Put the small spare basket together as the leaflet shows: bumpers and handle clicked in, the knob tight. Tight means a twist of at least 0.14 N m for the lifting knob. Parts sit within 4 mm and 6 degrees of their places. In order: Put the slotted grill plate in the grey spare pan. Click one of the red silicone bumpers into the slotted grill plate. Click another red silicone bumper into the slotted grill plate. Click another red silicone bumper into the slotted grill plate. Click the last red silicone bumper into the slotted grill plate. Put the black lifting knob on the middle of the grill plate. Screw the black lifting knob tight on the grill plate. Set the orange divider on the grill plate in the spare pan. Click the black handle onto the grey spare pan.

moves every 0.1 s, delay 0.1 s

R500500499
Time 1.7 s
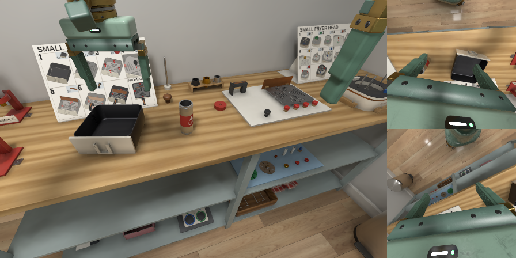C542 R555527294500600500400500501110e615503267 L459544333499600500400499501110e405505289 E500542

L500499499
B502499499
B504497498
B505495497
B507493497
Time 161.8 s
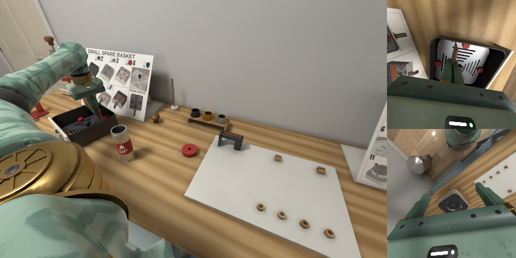C537 R584528226501600500438501579110e601504161 L401590396500600500434500424002e400544325 E552537

hold
hold
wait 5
L501500500
L501501500
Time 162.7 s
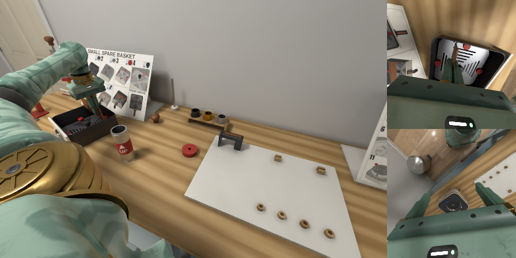C537 R584528226501600500438501579110e601504161 L401590397500600500436500423002e400544325 E552537

L501502499
L500503499
L499502499501502500500e499506500
L499501499500504500500e500505500
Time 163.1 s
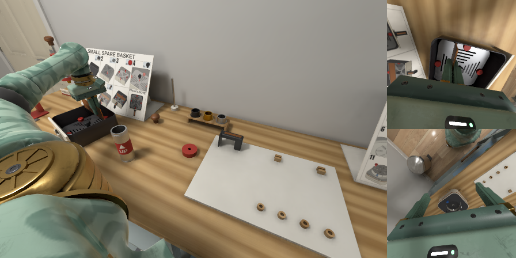C537 R584528225501600500438500579110e601504161 L401591397500600500436500423002e400545325 E552537

L500500500500501500500
L501500500500498500500
L501500500500496500500
L501500500500496500500
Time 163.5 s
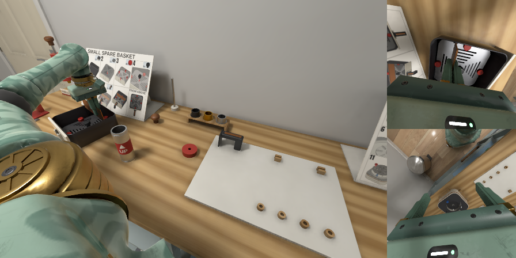C537 R584528226501600500438501579110e601504161 L401592396500600500436500423002e400545325 E552537

L500501500500498500500
L499502500501501500500
L499502500
L500502500500501500500
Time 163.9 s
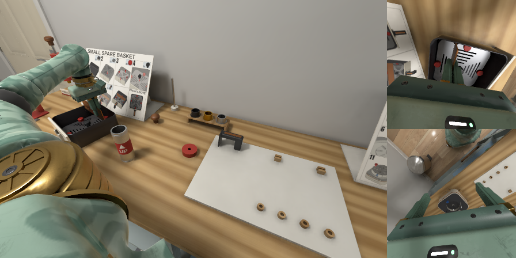C537 R584528226501600500438501579110e601504161 L401593397500600501436500423002e400545325 E552537

hold
L500500499
hold
hold
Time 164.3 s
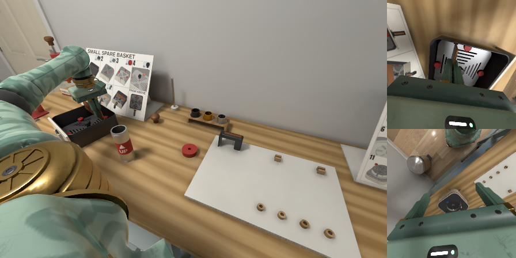C537 R584528226501600500438501579110e601504161 L401593397500600500436500423002e400545325 E552537

hold
L500507500
L500515500
L499519500
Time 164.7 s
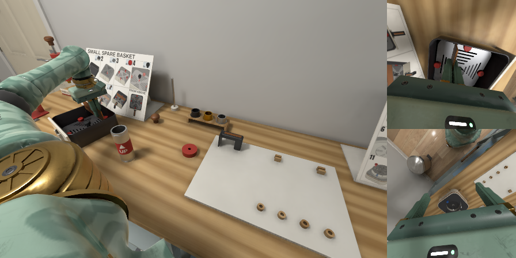C537 R584528226501600500438500579110e601504161 L401595397500600500436500423002e400546325 E552537

L499519500
L500515500
L500509500
L500504500
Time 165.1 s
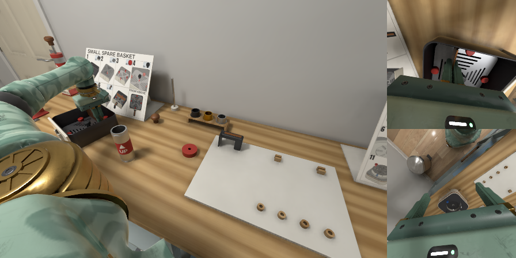C537 R584528226501600500438500579110e601504161 L401603397500600500436500423002e400546324 E552537

hold
hold
hold
L500500499500500500518
hold
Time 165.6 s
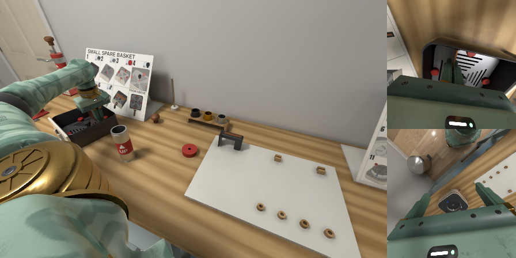C537 R584528226501600500438500579110e601504161 L401603397499600501436500423002e400546324 E552537

hold
hold
hold
hold
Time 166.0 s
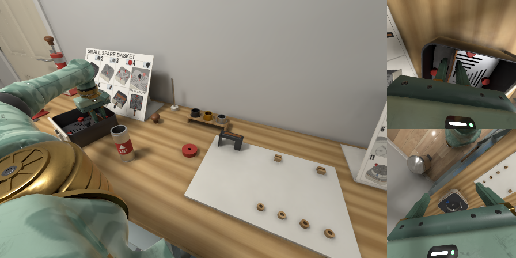C537 R584528226501600500438500579110e601504161 L401604397499600501436500423020e400546324 E552537

L500494500500500499524
L500487500
L500479499
L501473499e501499503
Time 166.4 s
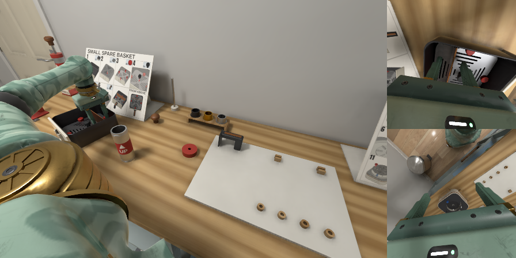C537 R584528226501600500438501579110e601504161 L401598397500600501436501423044e400545324 E552537

L504473498499501501500
L510475498499503500500
L522481495500509500500
L534486492500516500500
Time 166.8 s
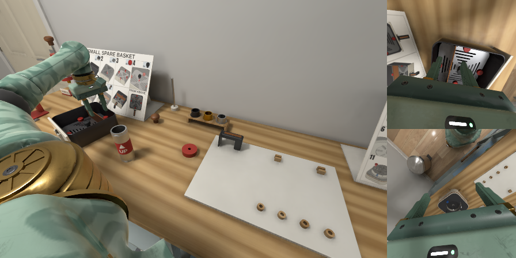C537 R584528225501600500438501579110e601504161 L406588396500600501431500427044e400544324 E552537

L544491490500525500500
L549496490500532500500
L551499489499536500500e505504507
L551501488499538500500
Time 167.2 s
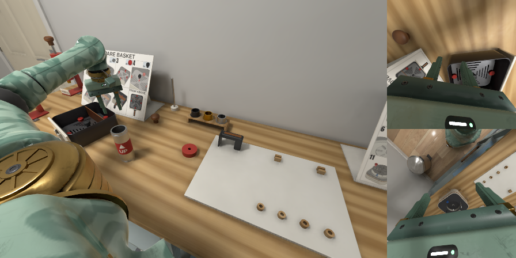C537 R584528226501600500438501579110e601504161 L425586391499600501408499462044e400544325 E552537

L552501489500538500500
L551502489500537500500
L551501489499537499500
L550502488499537499500
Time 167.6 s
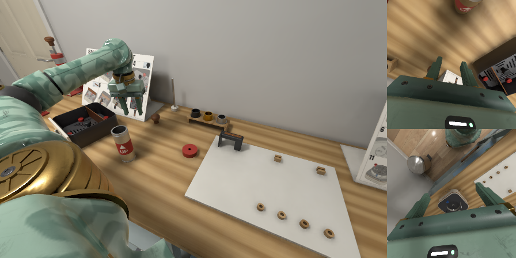C537 R584529226501600500438501579110e601504161 L446587387499600501401499516044e404544330 E552537

L551502488499537500500
L550501489500537500500
L551500489500537499500
L550501489500536499500
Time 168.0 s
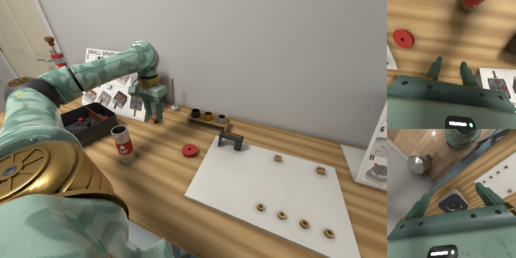C537 R584529226501600500438501579110e601504161 L468588382499600501424499565044e413543337 E552537

L549501489500536500500
L550501489500537500500
L551501489500537500500
L550501489500536499500e535494518
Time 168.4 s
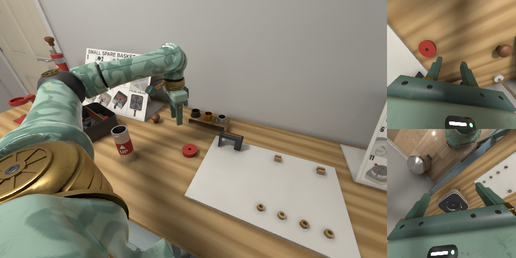C537 R584529226501600500438501579110e601504161 L489588378499600501469499595044e426541345 E552537

L550501489500536499500
L549500489500536499500
L549501488500534500500
L546500490500529500500
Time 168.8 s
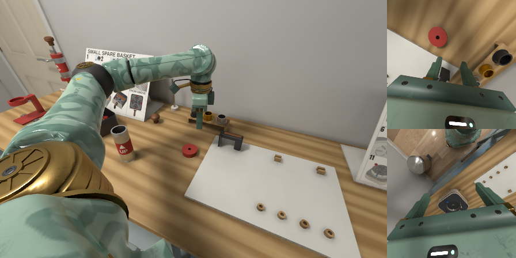C537 R584528226501600500438501579110e601504161 L510589373499600500520500598044e442539351 E552537

L540500491500521499500
L532501493500512499500
L522500495500505499500
L514500496500502500500
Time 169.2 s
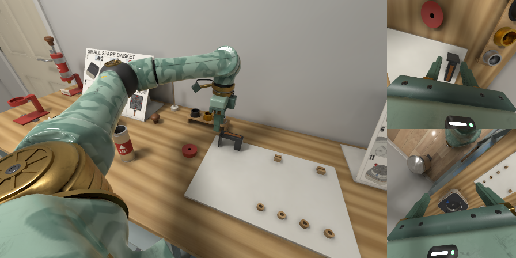C537 R584528226501600500438501579110e601504161 L525589370499600500541500591044e455539353 E552537

L507500498
hold
hold
L499499500
hold
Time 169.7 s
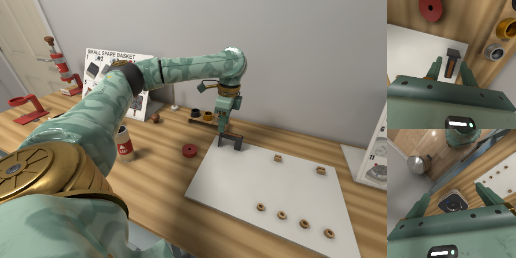C537 R584528226501600500438500579110e601504161 L526589370499600500541500591044e457539353 E552537

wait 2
L503504499
L506509499
L509515499
L509518499500501499500
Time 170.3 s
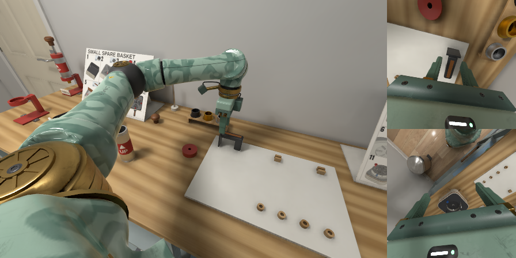C537 R584528226501600500438500579110e601504161 L528592369499600500541500591044e459541354 E552537

L505518500
L501514500
L500510500501500500500
L500507499
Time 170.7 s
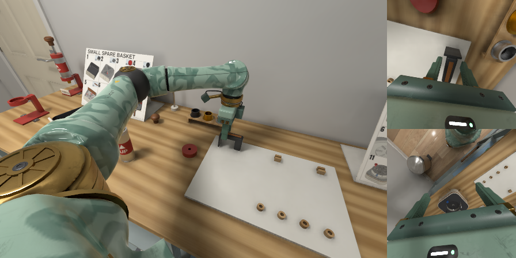C537 R584528226501600500438500579110e601504161 L530599369500600500542500591044e460544354 E552537

L500503499
hold
hold
L500499500500500500460
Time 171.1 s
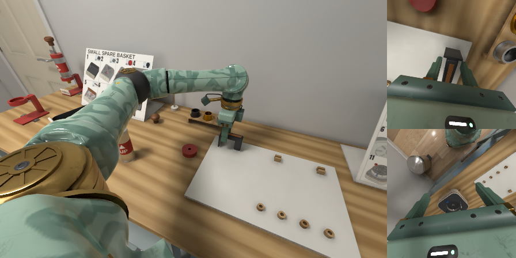C537 R584528226501600500438500579110e601504161 L530600369500600501542499591044e460544354 E552537

L500499500500500500460
L500499500500500500475
hold
hold
hold
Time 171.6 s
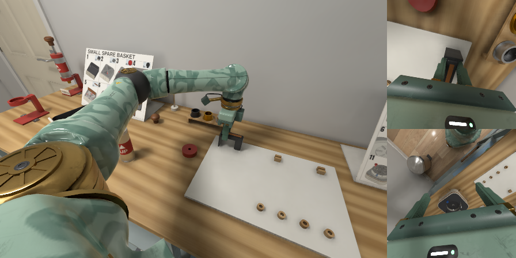C537 R584528226501600500438500579110e601504161 L530600369500600501542500591025e460544354 E552537

L499491499
L497481499500498500500
L490470500500494500500
L480462500500488500500
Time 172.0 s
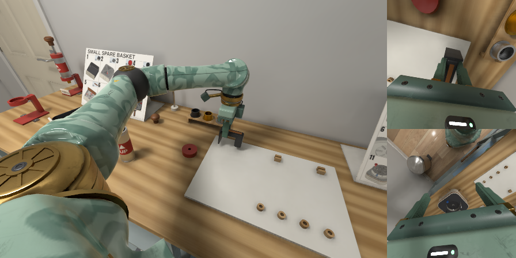C537 R584529226501600500438500579110e600504161 L529593369500600501538499592025e458541353 E552537

L468461500499478500500
L459465500499468500500
L455472500499463500500
L454478499499462501500
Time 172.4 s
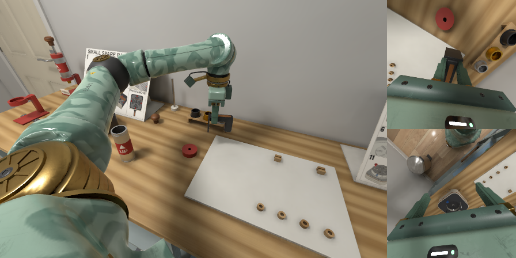C537 R584528226501600500438500579110e601504161 L513579370501600501498499600025e444535351 E552537

L453481500499461501500
L453484500500461501500
L451486500500461501500
L450488500499461501500
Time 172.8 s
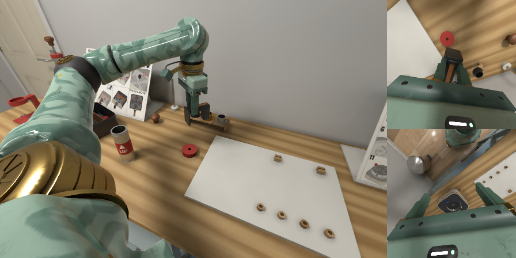C537 R584529226500600500438500579110e601504161 L494572370500600501445499583025e428536346 E552537

L450490500499461500500
L451491500499461500500
L451492500499461501500
L450493500499461501500
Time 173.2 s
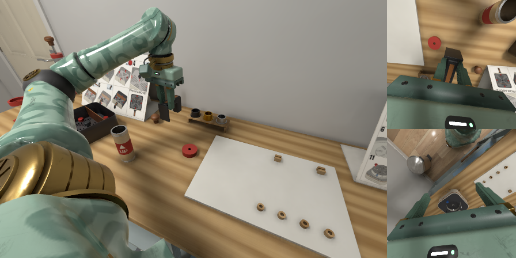C537 R584528226500600500438500579110e601504161 L473568370501600500409500541025e415542339 E552537

L450494500500461501500
L449495500500460501500
L449495500499461501500e471489470
L449495500500461500500e471483467
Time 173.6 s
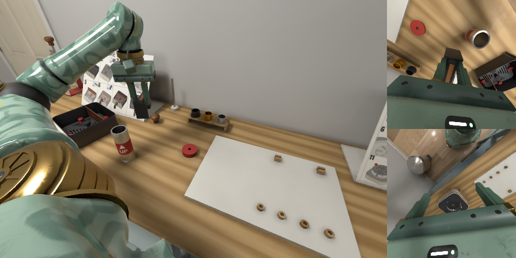C537 R584529226501600500438500579110e601504161 L452566370500600500401500486025e403543328 E552537

L450495500500461500500e473478464
L451495500500461500500e478474465
L451495501500462501500e482469464
L451496501501462501500
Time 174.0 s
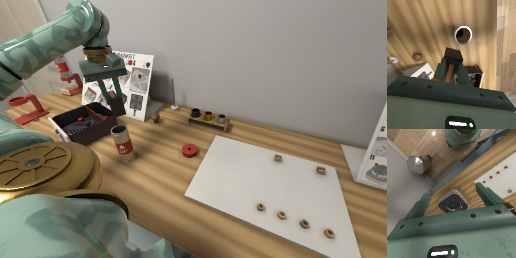C537 R584528226501600500438500579110e601504161 L431564370500600500425500434025e393532314 E552537

L450496501501462500500
L450497500500462500500e492489478
L450499500500461500500e494491482
L450500500500462501500e496492485
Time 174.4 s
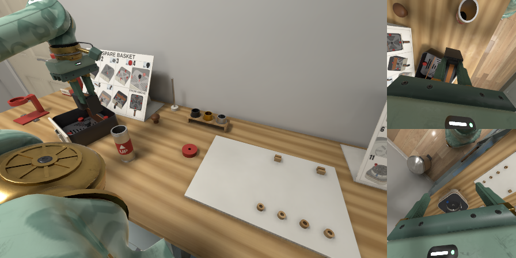C537 R584529226501600500438500579110e601504161 L410563371500600500473500404025e390526304 E552537

L451501500500463501500e498493488
L451503500500462500500e499493491
L451505500500461500500e500495495
L450507500500462501500e500497499
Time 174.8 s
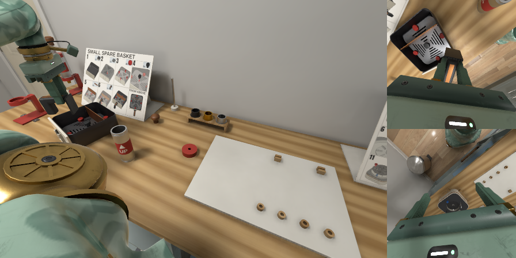C537 R584528226501600500438500579110e601504161 L389564371501600500528500404025e389523300 E552537

L450512500500463501500e500501502
L452518500500464500500e500505505
L459526500500472500500
L468531501500481501500
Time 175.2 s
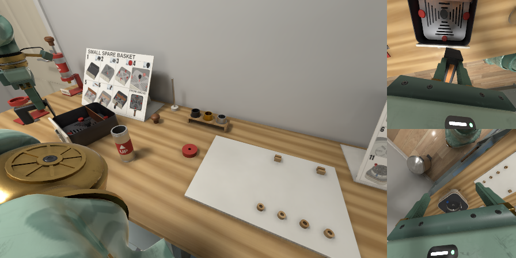C537 R584529226501600500438500579110e601504161 L370572371501600500571500429025e389525302 E552537

L481533501500490501500
L492532501500496501500
L498525501
L500516500
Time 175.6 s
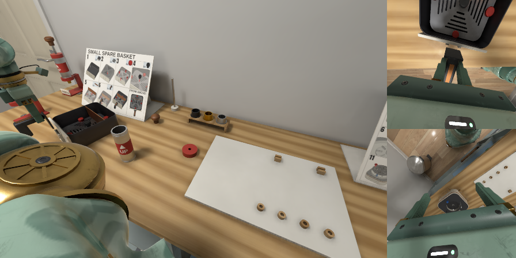C537 R584529226501600500438500579110e601504161 L364584371500600500577500437025e389531303 E552537

L501507500
hold
hold
hold
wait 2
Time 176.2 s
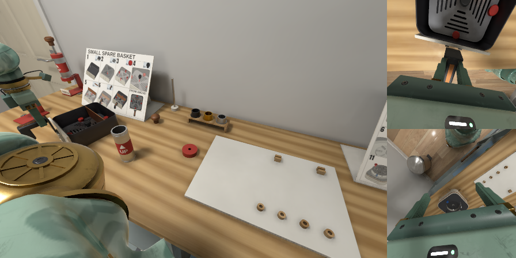C537 R584529226501600500438501579110e601504161 L364586371500600500577500436025e388531303 E552537

hold
L502501501500499500500e500505500
L503503502e500505501
L504504503
L503503502
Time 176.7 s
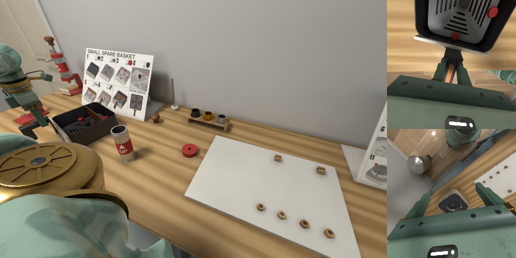C537 R584528226501600500438500579110e601504161 L365587372500600500578500437025e388533303 E552537

L501503501
L500504500
L500505500
L500505500
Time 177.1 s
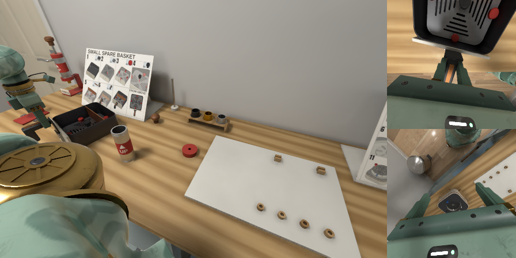C537 R584528226501600500438501579110e601504161 L366589372500600500578500437025e388533304 E552537

L500503500
hold
hold
L500505500
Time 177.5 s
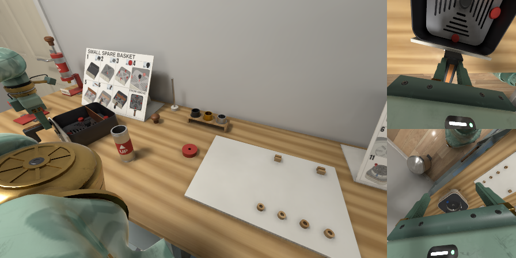C537 R584528226501600500438500579110e601504161 L366590372500600500578500437025e388534304 E552537

L500511500
L500515500
L500515500
L500514500
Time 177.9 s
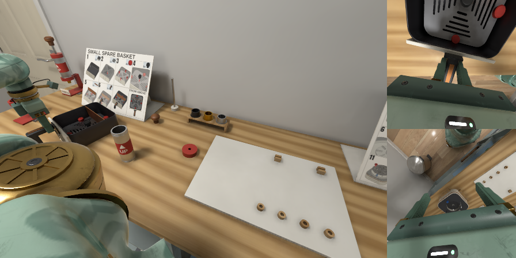C537 R584528226501600500438500579110e601504161 L366596372500600500578500437025e388536304 E552537

L500512500
L500511500
L500511500
L500512500
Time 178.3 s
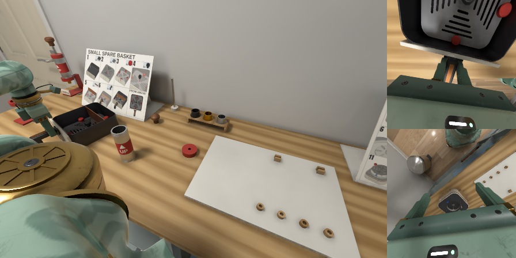C537 R584529226500600500438500579110e600504162 L366599373500600502578501437025e387538305 E552537

hold
L500507501
L500502500e500503498
L500498500
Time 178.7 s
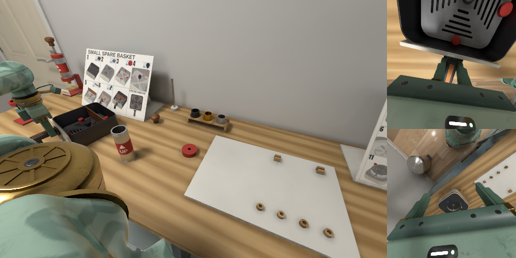C537 R584528226501600500438500579110e601504162 L366599372499600500578501437025e388537304 E552537

L500495500
L500494500
hold
L501495499
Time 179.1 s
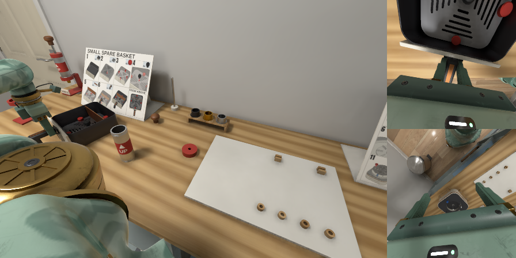C538 R584528225501600500438501579110e601504161 L366598372499600499578500437025e388537304 E552537

hold
hold
hold
L500499500
L500501500
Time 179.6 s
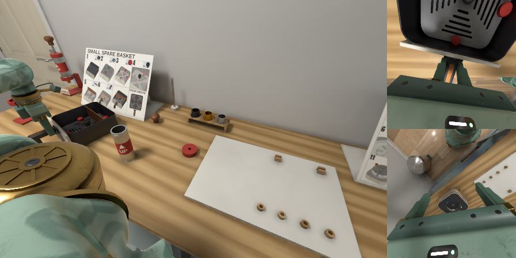C538 R584528225501600500438501579110e601504161 L366598372499600499578500437025e388537304 E552537

hold
hold
hold
L501499500501500500519
hold
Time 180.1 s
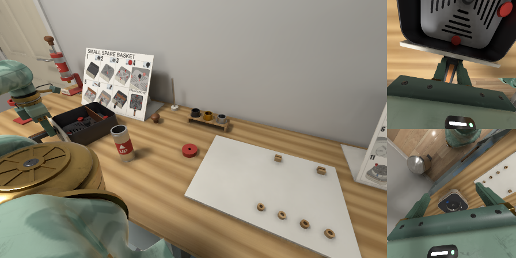C537 R584528225501600500438501579110e601504161 L366598372499600500577500437025e388537304 E552537

hold
hold
hold
hold
hold
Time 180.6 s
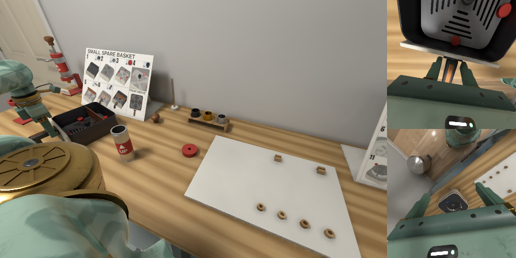C537 R584528225501600500438501579110e601504161 L366598372500600501577501437044e388537304 E552537

L500492499
L500484499
L501473498
L502466497
